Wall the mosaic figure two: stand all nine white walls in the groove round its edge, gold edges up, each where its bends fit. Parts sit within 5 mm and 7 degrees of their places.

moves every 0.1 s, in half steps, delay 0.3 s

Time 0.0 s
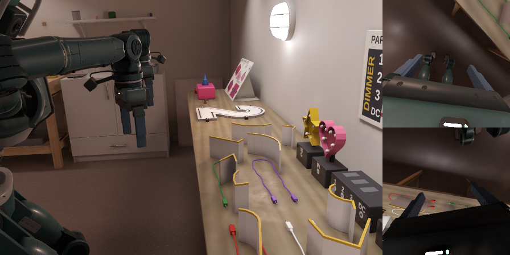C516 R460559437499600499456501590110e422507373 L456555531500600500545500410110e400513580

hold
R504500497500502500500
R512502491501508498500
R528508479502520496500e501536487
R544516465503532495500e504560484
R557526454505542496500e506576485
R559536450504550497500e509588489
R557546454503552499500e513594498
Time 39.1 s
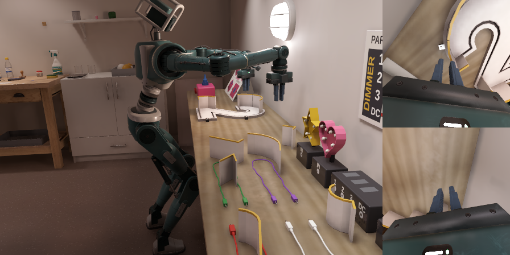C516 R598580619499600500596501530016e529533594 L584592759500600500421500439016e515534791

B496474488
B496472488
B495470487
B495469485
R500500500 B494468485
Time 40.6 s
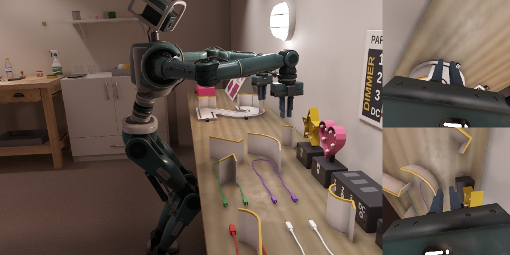C516 R584580544499600500599501514016e513533532 L593592684500600500412500452016e531534729

B493459481
B493459481
B494460481
B494460481
B493460482
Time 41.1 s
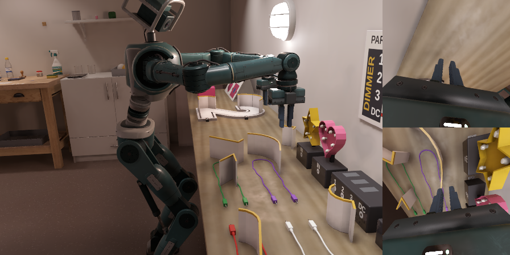C516 R575580513499600500600501507016e502533506 L594592652500600500409500459016e534534701

B493460482
B493461482
B494462482
B494463483
B494463483
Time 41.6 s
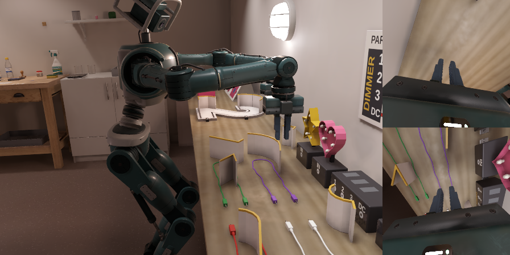C516 R563580483500600500600500500016e490533480 L592592620500600500406500465016e536534673

B494464483
B494465484
B494466485
B495468486
B495470486
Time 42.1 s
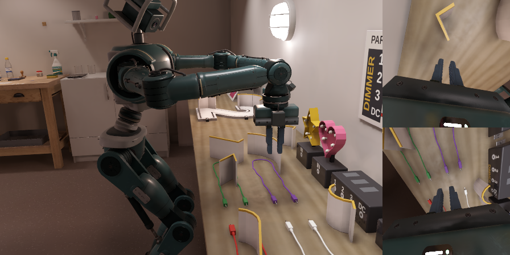C516 R551580455500600500600501493016e478533457 L588592590500600500404500471016e536534646

B495471486
B496472487
B496474488
B496476489
B496477490
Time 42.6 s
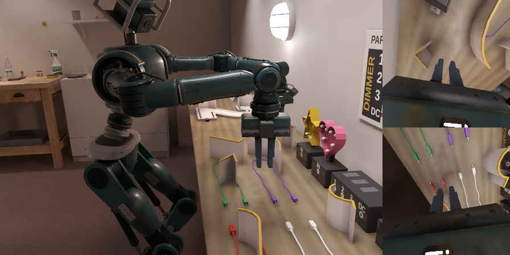C516 R539580433500600500599501488016e466533439 L583592566500600500403500477016e534534624

B497479491
B497481491
B498483492
B498486493
B498488494
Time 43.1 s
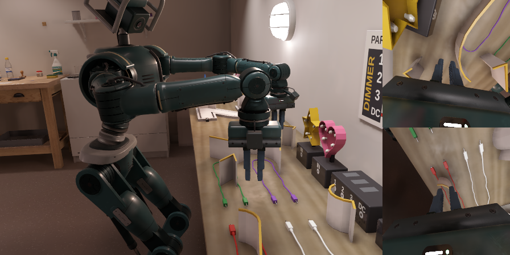C516 R529580417500600500599501484016e456533425 L579592548500600500402500480016e532534608

B498489495
L500500500 B499491496
B499494497
B499496498
hold
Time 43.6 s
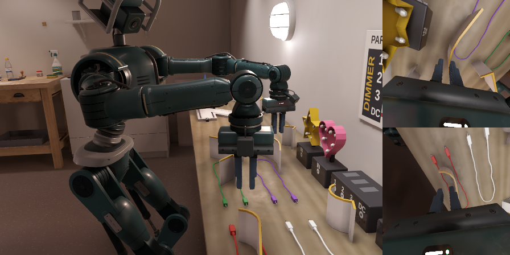C516 R523580408500600500598500482016e450533417 L576592538500600500402500483016e531534598

hold
hold
R510510485 L496516498
R518522467 L495534497
R529538452 L496552498
